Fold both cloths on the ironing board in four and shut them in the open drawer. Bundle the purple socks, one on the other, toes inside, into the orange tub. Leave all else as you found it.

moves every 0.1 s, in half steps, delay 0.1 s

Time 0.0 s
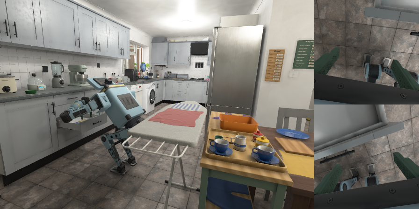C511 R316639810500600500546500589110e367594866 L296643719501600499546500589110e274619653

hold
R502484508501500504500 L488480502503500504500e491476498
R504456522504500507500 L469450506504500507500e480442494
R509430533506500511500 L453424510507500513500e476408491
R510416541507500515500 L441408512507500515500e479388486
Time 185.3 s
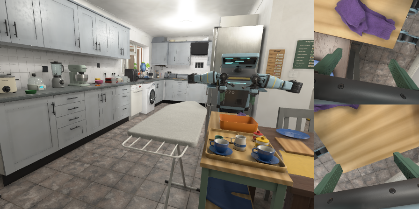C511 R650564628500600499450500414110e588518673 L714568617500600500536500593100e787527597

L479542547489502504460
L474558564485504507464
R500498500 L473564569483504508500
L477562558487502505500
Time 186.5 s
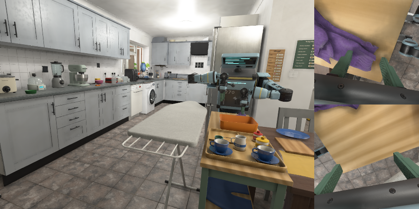C511 R650564628500600499449499414110e588518673 L706599635494599485538516591059e771544598

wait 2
L500502498
L500506498
L500506500
L500504498500500500490
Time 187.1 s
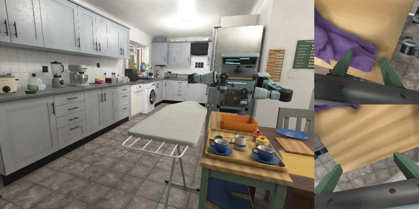C511 R650564628500600499449499414110e588518673 L706599635494599485538516591059e772544598

L499504494
L498502492500500500490
L496502491
L496500493500500500490
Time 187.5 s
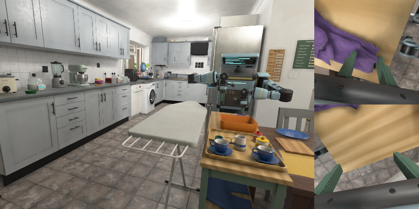C511 R650564628500600499449499414110e588518673 L706600634494599485538516591039e772544599

L496500491
L496502493498500500490
L496504493
L496506493500500500490
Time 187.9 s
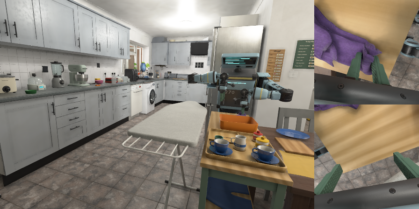C511 R650564628500600499449499414110e588518673 L705600633494599485538516591019e772544598

L496506491
L496506493500500500495
L496506493500500500495
L499506494
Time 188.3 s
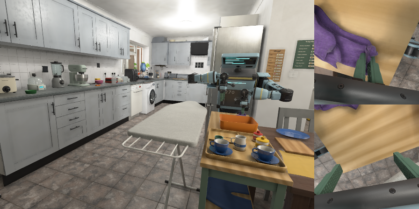C511 R650564628500600499449499414110e588518673 L704600631494599484538517591006e772544598

L499504496
hold
hold
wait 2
L498478490517500492500
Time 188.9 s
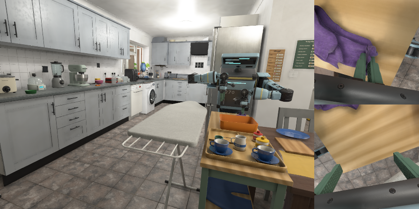C511 R650564628500600499449499414110e588518673 L704600630494599485538517591006e773544598

L496454482534500485500
L493442475538500484500
L490440469534500485500
L486442464530502486500
